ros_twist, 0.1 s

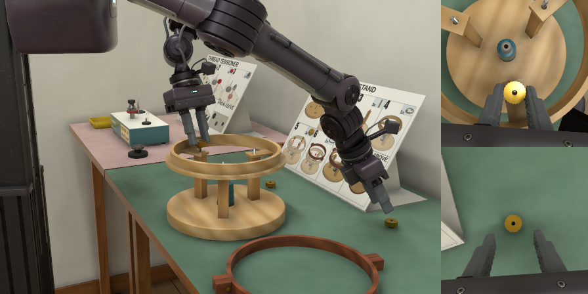R 687 -161 61, 49 2 -87, 4 -100 0, 46. L 313 4 170, 19 -30 -93, -85 -53 0, 26. Base. Camera 218 -1120 471, 12 95 -27, 99 -13 0

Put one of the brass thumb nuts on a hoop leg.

right_twist: {linear: {x: 0.000, y: 0.000, z: 0.000}, angular: {x: 0.00, y: 0.00, z: 0.00}}
right_gripper: {position: 0.046}
left_twist: {linear: {x: -0.005, y: -0.002, z: -0.027}, angular: {x: 0.00, y: 0.00, z: 0.00}}
left_gripper: {position: 0.013}
cmd_vel: {linear: {x: 0.000, y: 0.000}, angular: {z: 0.00}}
